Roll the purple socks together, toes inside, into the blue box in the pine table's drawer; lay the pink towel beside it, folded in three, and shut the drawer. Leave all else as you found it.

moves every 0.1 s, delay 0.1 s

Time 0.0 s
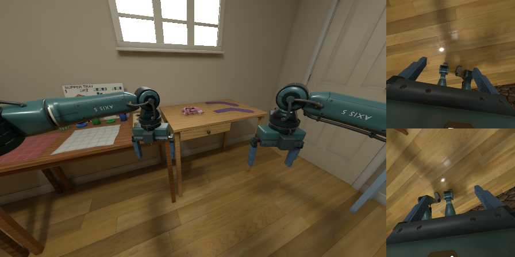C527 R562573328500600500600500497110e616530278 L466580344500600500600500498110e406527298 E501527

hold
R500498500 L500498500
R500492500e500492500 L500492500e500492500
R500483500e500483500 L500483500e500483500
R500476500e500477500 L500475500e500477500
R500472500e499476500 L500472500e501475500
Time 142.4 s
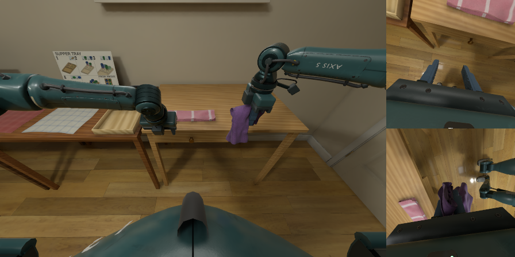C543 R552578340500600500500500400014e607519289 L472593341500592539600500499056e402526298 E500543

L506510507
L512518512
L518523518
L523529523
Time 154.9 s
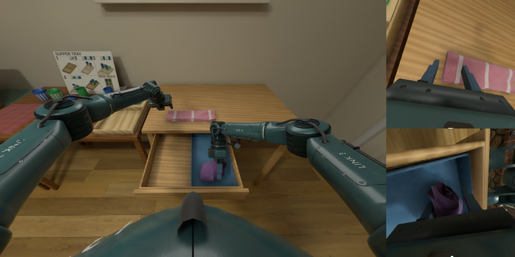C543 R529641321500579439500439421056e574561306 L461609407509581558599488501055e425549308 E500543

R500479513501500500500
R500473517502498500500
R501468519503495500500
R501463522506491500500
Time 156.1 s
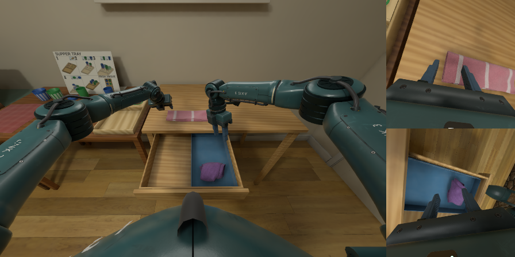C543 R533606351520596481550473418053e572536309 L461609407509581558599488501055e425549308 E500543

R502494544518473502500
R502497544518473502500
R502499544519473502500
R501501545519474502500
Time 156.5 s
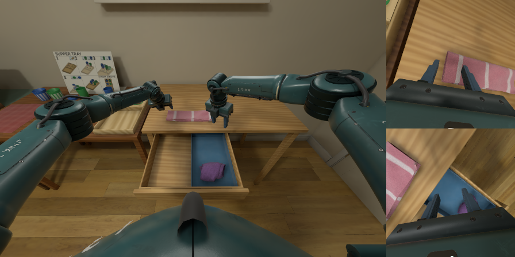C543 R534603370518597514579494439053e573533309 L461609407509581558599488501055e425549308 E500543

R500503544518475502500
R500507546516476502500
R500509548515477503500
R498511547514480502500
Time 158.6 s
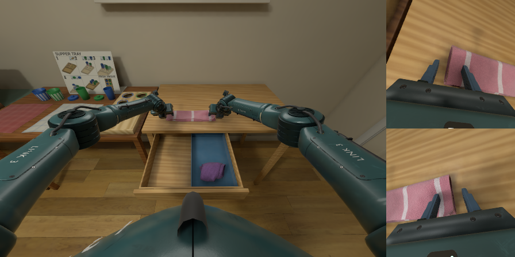C543 R534621409489579561599512503053e566555309 L461622407508579561599488503055e427556308 E500543

hold
hold
hold
R499506500500500500493 L501502500500500501491
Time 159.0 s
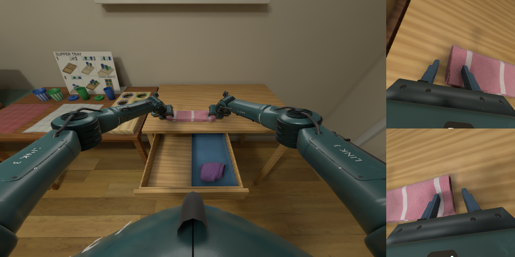C543 R534621409488578561599512503053e566556309 L461623407508578562599488503055e428557308 E500543

R498506500500500500481 L502502500500500501479
R495506500 L504502501
R496506499499501499479 L504503501499499500482
R497507499 L505503501
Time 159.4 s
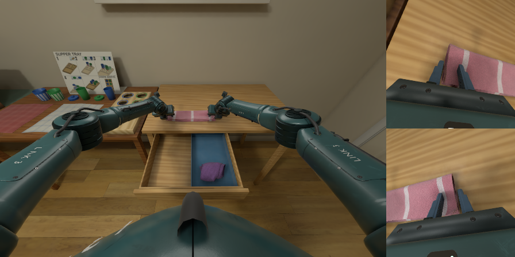C543 R532621409487577562599514504031e565556309 L463623407508578562599488502030e428557308 E500543

R497507499498500498490 L505504501499500500490
R496508499498500498490 L506504501499500500490
R496508499499501499490 L506504501499500501492
R496508499499501499500 L506504501
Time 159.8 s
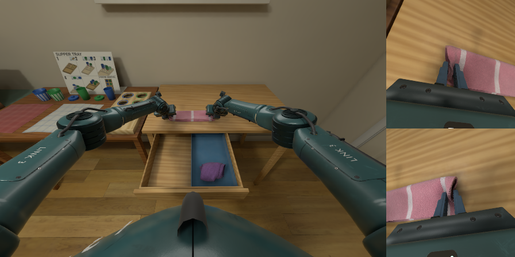C543 R529621409488577562599513503012e563556309 L466623407508578562599488503011e431557309 E500543

R497508499498500499496 L505505501
R497508499
hold
hold
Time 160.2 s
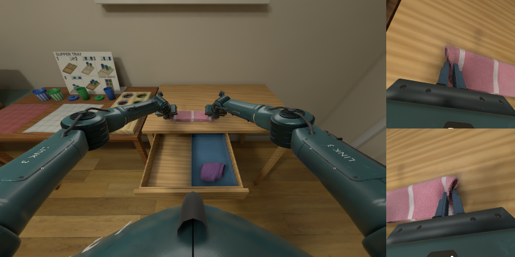C543 R529621409489578562599512503011e561556309 L467623408507578562599489503010e432557309 E500543

R498508499499500500495 L501505500499500499495
hold
hold
hold
R499508499499499499495
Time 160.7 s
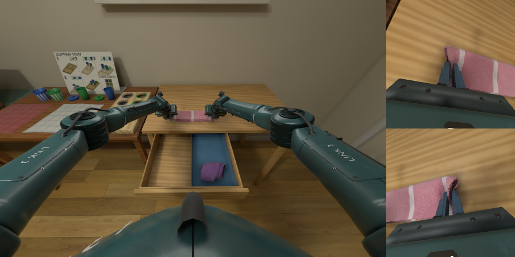C543 R529621409489578562599513502009e562556309 L467623408508578562599488502008e432557309 E500543

hold
R500507499498500500500 L501502500
R500503499498500501500 L501499500499500499500
R500496499499500502500 L501492500500500497500e491491500
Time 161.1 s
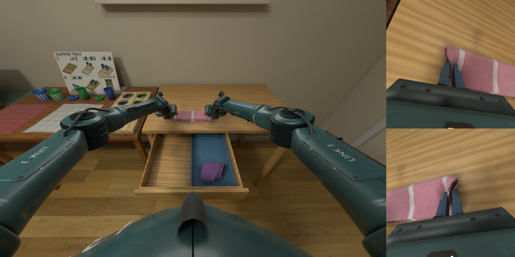C543 R529621409488578562599513503009e562556309 L467622407508578562599488502008e432557309 E500543

R500488499499500503500 L500483499500500496500
R500478498499500504500 L500475498500500496500
R500471496500500504500 L500470495500500496500
R501469493500500503500 L500469492500500497500
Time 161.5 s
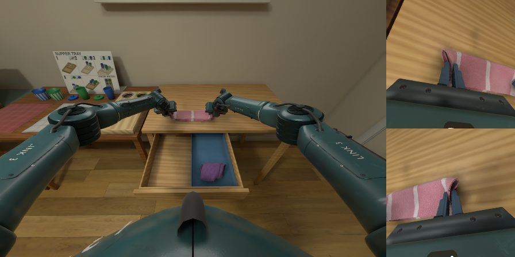C543 R528616408485578561599517503007e566553309 L467616407512578562599483502008e427553308 E500543

R500470490500500502500 L499470490
R500476490 L500475490499500499500
R500482492 L500482492
R501491495 L500490496500500499500
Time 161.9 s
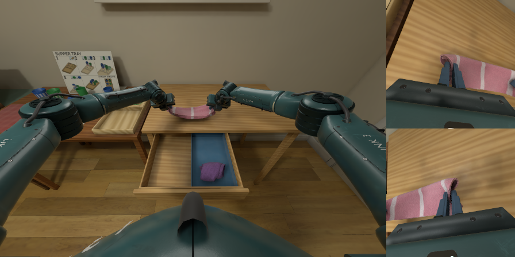C543 R528604405483577561598520503007e575544308 L467604403514577562598481503008e419546307 E500543

R501496498
R500500499 L500499500
hold
hold
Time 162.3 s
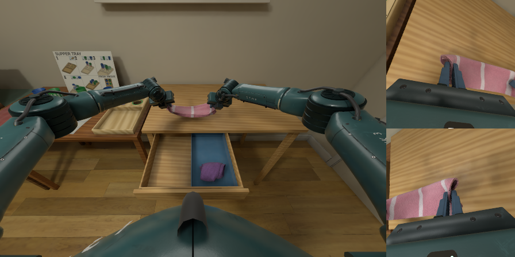C543 R529601403483577561598519503007e577542308 L467601402514577562598480503008e418545307 E500543

hold
hold
R498500493499502500500e502493500 L499500497499502500500
R496500484498505500500 L498500494499505501500e494496499
R493498471497509500500 L496499490498510502500
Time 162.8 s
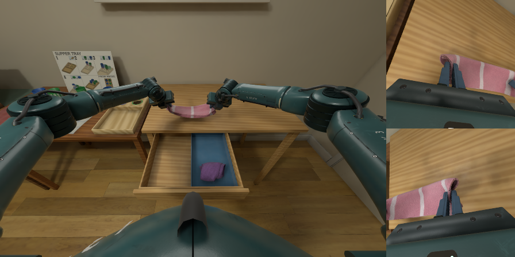C543 R528601400485578561598520499007e578539308 L467601401516578561598481500008e416544306 E500543

R491498459496512499500 L495498487497514502500
R489499450495514499500 L494500483496516502500
R487499446494516499500 L493499481495518503500
R485500443494518499500 L494500481495520504500
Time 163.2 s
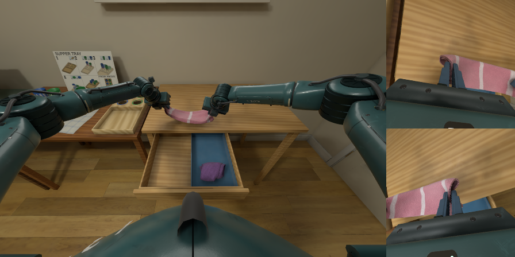C543 R523600381497582558596518479007e581533306 L464601394525582552596484479007e410544303 E500543

R483501443493519499500 L495500482496520505500
R480502447493520500500 L498503483498521506500
R476503448492522501500 L501504484499522507500
R472504450492523501500 L503506485499523508500
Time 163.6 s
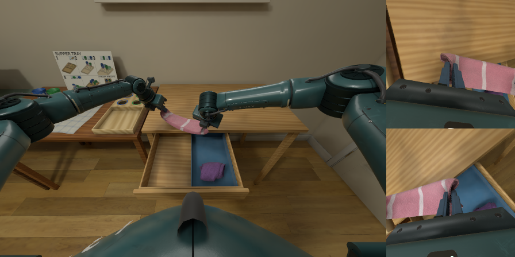C543 R516601362510586550588516456007e578530307 L463601388532585541589489455007e406544302 E500543

R471505450492523501500 L503506487500524508500e501499500
R471506450492523502500 L504506487500524508500
R471505451492523503500 L503506487501523509500
R470506453493523503500 L505507486501523509500
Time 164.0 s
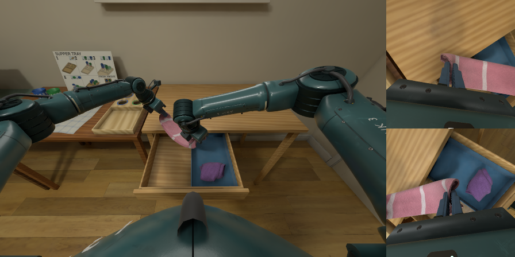C543 R504603341522591535569512428007e565532310 L464604382534589530570497428007e407545302 E500543

R470506456493523502500 L505508486502523509500
R471508462493522503500 L507510487504522510500
R472510469494522504500 L510513487506522511500
R472512476495521505500 L512516487509520512500
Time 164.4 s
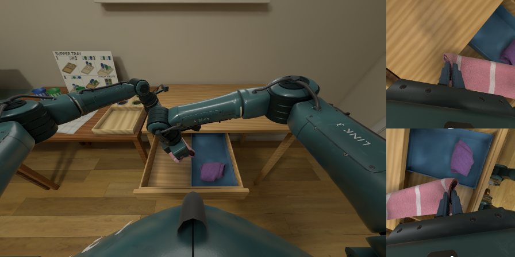C543 R492606324526595519542506410007e551537310 L467607377530592523543509410007e408546302 E500543

R472513481495521505500 L513517488511519511500e501499501
R473514484496520505500 L513518489512518511500e500498500
R475516486496518505500 L513519490512517510500
R480522488497515504500 L511524492512514509500
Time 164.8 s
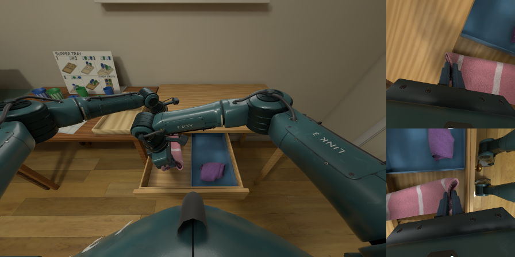C543 R479612316523597504511502401007e540545309 L473615371522592532511530405007e408546303 E500543

R485526492498511503500 L507527495512510506500
R492533495499506502500 L504533497512505504500
R496536498 L501535500512502502500
R499535499500501501500 L501533502510501500500
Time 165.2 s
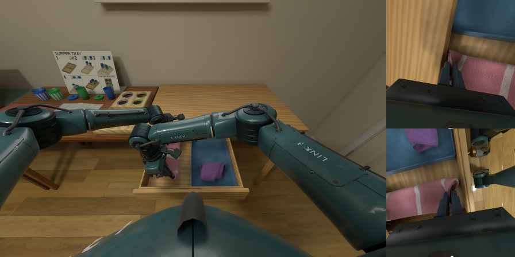C543 R475623313521598500501500400007e536551307 L475626370520588543500544410007e409550302 E500543

R500533499 L500530503507500500500
R500530499 L500525506504500500500
R500528499 L500522508502500500500e511512502
R500524499 L499519508e510508502
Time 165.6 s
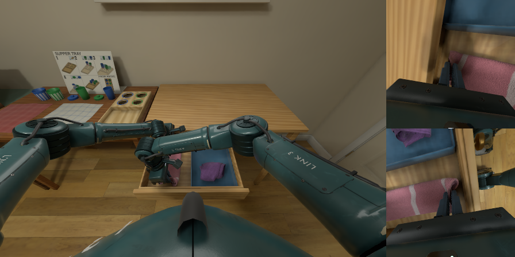C543 R475637313520598500500500400007e534558305 L475638371520584551500552414007e410558301 E500543

R500522498 L499517507
R500516498 L499512506
R499510498 L500508504
R500505499 L500503503
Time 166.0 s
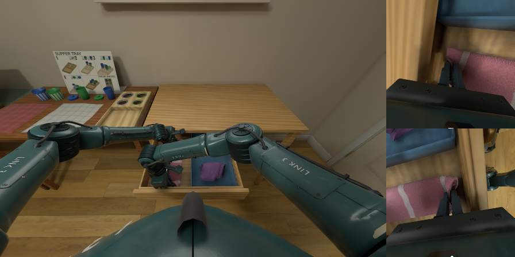C543 R475644313520598501500501400007e533563303 L475644374520584551500552414007e414561302 E500543

R500503498 L500501503
hold
hold
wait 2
R501502498499500500508 L499500502501500500508
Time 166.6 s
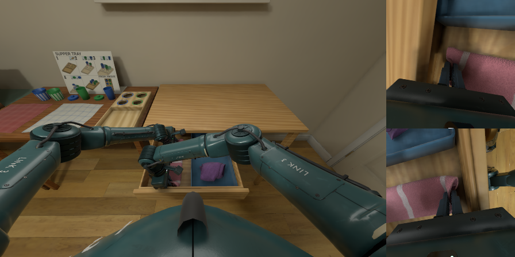C543 R475645313520598501500501400007e533564303 L475645374520584550500551414007e415562302 E500543

hold
hold
R500500500499500500497
hold
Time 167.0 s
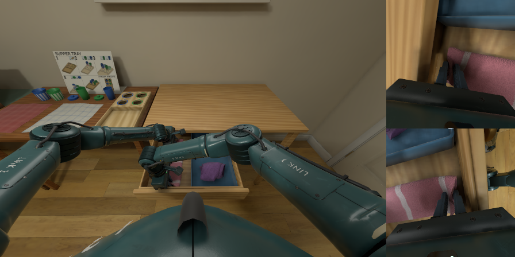C543 R475645313520598500500500400013e533564303 L475645374520584551500552415015e415562302 E500543

hold
R500501499500499500513 L500501500500500500511
hold
hold
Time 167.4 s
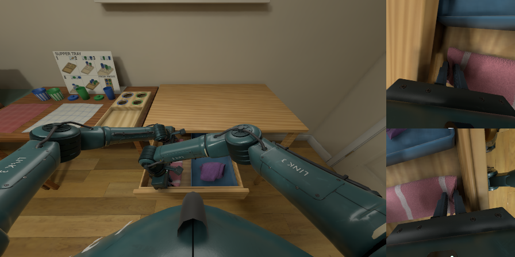C543 R475645313520598500500500400020e533564303 L475645374520583551500552415019e415562302 E500543

hold
R500500501
R500496501 L499500497
R501491501 L498495495
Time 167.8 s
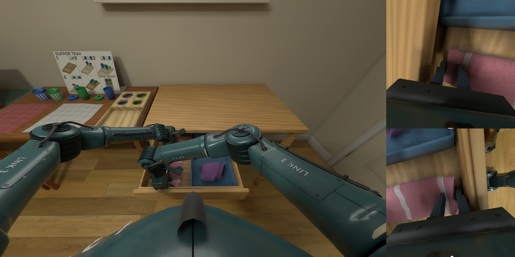C543 R475645313520598500501500400026e533564303 L475644375520583552500553415026e415562302 E500543

R502483500 L497487492
R505476500 L496479490
R511471499 L493474488
R519470498500501500496 L492472487
